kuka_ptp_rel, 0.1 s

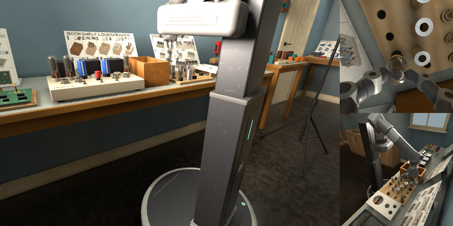R joints 71 57 47 99 -69 56 -155, 517 -337 945, 2 -1 -100, -78 62 -2, 25, tips 0 -24 176, 30 123 158, 0 25 178, -30 119 162. Torso joints 885. Base. Camera -289 625 1086, 57 -71 -41, -77 -64 4

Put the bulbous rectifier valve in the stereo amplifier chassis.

PTP_REL {A1 0.26, A2 -0.70, A3 0.40, A4 0.25, A5 0.43, A6 0.45, A7 -0.39}
GRIP(8.0)
SET_thumb({thumb_x 0.0, thumb_y 8.5, thumb_z -3.4})
SET_index({index_x 0.0, index_y -3.5, index_z 3.0})
SET_middle({middle_x 0.0, middle_y -13.0, middle_z -6.3})
SET_ring({ring_x 0.0, ring_y -3.0, ring_z 3.0})
